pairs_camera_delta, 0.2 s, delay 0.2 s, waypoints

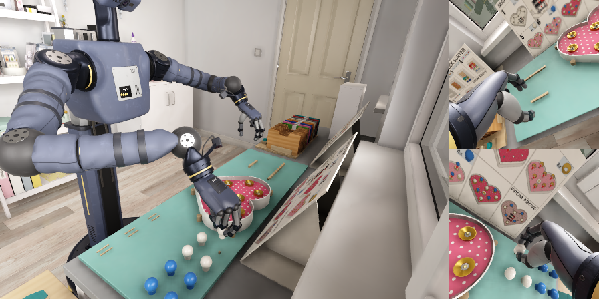R -4 186 599, -6 92 39, 84 26 -48, 17, tips 15 30 124, 24 62 126, 6 62 125, -10 40 59, -21 39 54. L 103 -60 1053, -5 92 39, -84 -26 48, 56, tips 15 -11 124, 24 -82 126, 6 -82 125, -10 -40 66, -22 -39 59. Base. Camera 489, 6 -92 -39

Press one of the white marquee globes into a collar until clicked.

R: position x=+30 y=-45 z=+78 rotation rx=+0.0 ry=-0.1 rz=+0.2 grip=-15 thumb thumb_x=+2 thumb_y=+13 thumb_z=-4 index index_x=-1 index_y=-6 index_z=-2 middle middle_x=+0 middle_y=-6 middle_z=-2 ring ring_x=+0 ring_y=+1 ring_z=-3 little little_x=+0 little_y=+1 little_z=-2 | L: position x=+0 y=+0 z=+0 rotation rx=-0.1 ry=-0.4 rz=-0.2 grip=-1 thumb thumb_x=+0 thumb_y=+0 thumb_z=+0 index index_x=+1 index_y=+0 index_z=+0 middle middle_x=+0 middle_y=+1 middle_z=+0 ring ring_x=+0 ring_y=+0 ring_z=+0 little little_x=+1 little_y=+0 little_z=+0 | base forward=+0 left=+0 turn_left=+0.1
